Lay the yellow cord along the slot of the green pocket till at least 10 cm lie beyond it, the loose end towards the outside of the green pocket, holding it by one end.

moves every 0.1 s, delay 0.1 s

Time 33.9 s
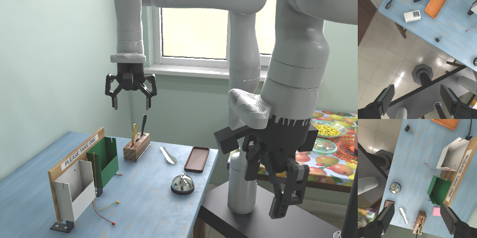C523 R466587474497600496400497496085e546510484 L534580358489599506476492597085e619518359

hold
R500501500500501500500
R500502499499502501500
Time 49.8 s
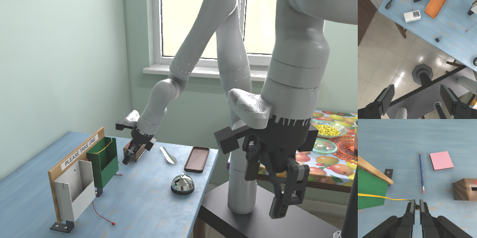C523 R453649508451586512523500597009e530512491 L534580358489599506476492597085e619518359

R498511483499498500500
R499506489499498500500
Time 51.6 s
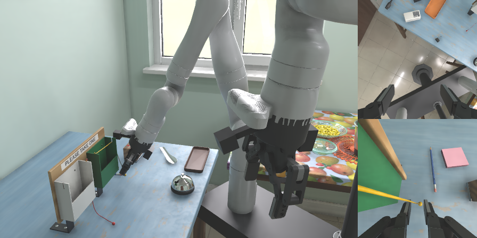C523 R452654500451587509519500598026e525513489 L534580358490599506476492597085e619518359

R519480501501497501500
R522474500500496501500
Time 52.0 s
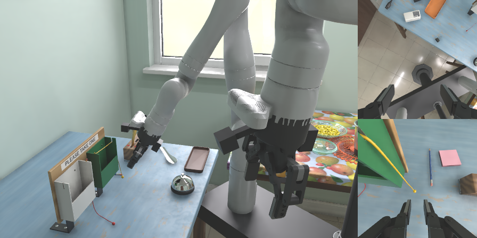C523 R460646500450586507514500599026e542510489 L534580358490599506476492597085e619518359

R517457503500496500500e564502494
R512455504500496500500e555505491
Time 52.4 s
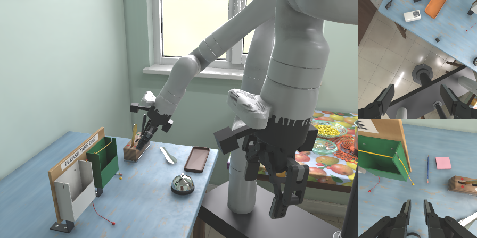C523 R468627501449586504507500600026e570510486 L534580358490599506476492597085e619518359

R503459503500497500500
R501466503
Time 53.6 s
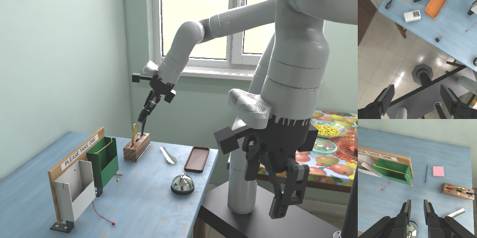C523 R470605502448586501502500600026e584514484 L534580358490599506476492597085e619518359

hold
hold
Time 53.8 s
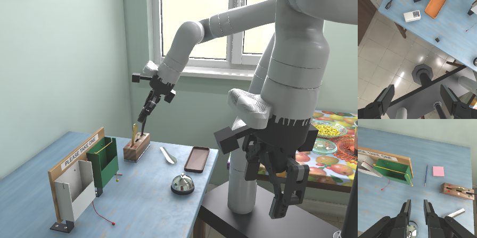C523 R470605502448586501502500600026e584514484 L534580358490599506476492597085e619518359

hold
hold
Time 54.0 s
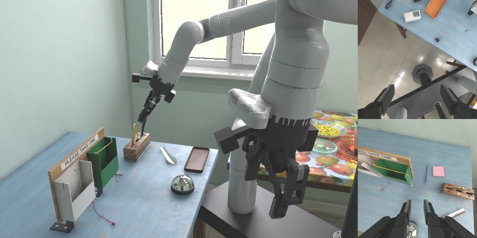C523 R469605502448586501502500600026e584514484 L534580358490599506476492597085e619518359

hold
hold
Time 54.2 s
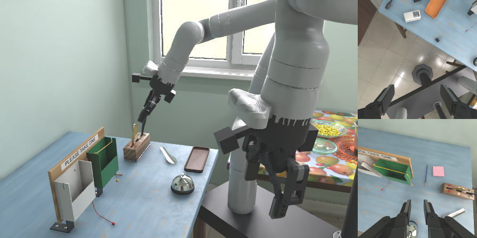C523 R469605502448586501502500600026e584514484 L534580358490599506476492597085e619518359

hold
hold
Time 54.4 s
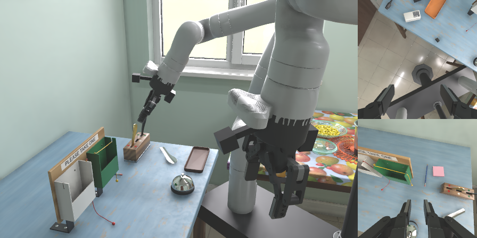C523 R469605502448586501502500600026e584514484 L534580358490599506476492597085e619518359

hold
hold
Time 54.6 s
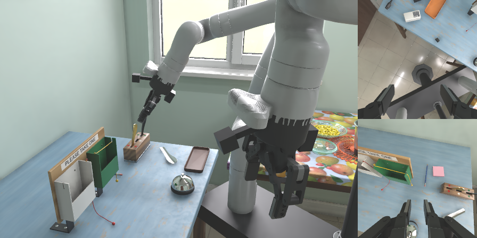C523 R470605502448586501502500600026e584514484 L534580358490599506476492597085e619518359

hold
hold
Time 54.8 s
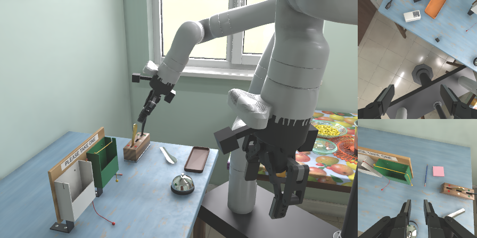C523 R469605502448586501502500600026e584514484 L534580358490599506476492597085e619518359

hold
hold
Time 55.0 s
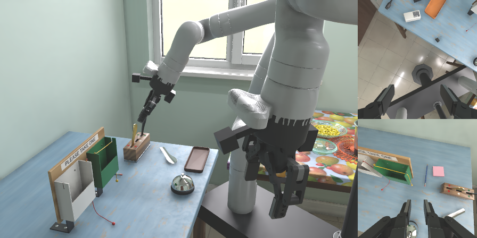C523 R470605502448586501502500600026e584514484 L534580358490599506476492597085e619518359

done
